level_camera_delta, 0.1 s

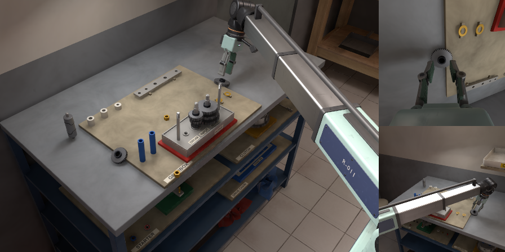R 145 766 1187, -20 95 -24, -63 -31 -71, 36. Base. Camera 826, 1 66 75, 100 -1 0

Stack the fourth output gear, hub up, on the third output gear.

R497510498502500500500 B500500500
